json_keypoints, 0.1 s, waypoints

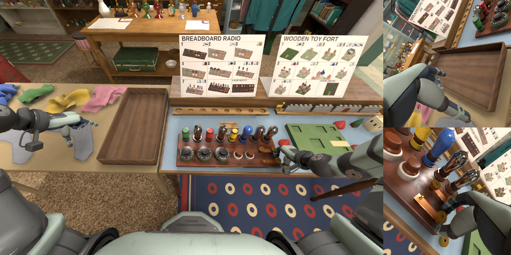R 392 -366 812, 0 0 -100, 100 1 0, 33, tips 12 17 104, 20 62 105, 5 62 105, -8 34 55. L 402 387 975, 0 0 -100, -86 50 0, 61, tips 12 11 103, 13 -89 104, 5 -36 62, -9 -34 55. Base. Camera 125 9 1397, 59 1 -80, 2 -100 1
{"right": {"points": [392.3, -366.1, 932.2, 365.8, -366.1, 812.3, 418.3, -365.5, 812.1], "thumb": [12.2, 16.7, 104.1], "index": [20.5, 61.7, 105.1], "middle": [5.3, 62.1, 104.9], "ring": [-8.1, 34.1, 55.4]}, "left": {"points": [401.3, 387.7, 1095.5, 366.7, 407.5, 975.3, 436.6, 366.7, 975.7], "thumb": [12.3, 10.8, 103.1], "index": [12.6, -88.9, 103.8], "middle": [4.9, -36.4, 62.2], "ring": [-8.7, -33.7, 54.9]}, "base": [0.0, 0.0, 0.000]}

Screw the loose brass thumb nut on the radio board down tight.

{"right": {"points": [392.8, -367.0, 932.1, 371.9, -382.4, 812.0, 414.5, -350.1, 812.3], "thumb": [12.3, 16.8, 104.2], "index": [20.5, 61.7, 105.0], "middle": [4.8, 62.4, 104.8], "ring": [-8.1, 34.1, 55.6]}, "left": {"points": [401.9, 388.5, 1094.9, 367.3, 408.3, 974.7, 437.2, 366.7, 975.2], "thumb": [12.4, 10.8, 103.2], "index": [12.6, -89.8, 103.7], "middle": [4.9, -36.4, 62.3], "ring": [-8.7, -33.7, 54.6]}, "base": [0.8, 0.2, 0.000]}
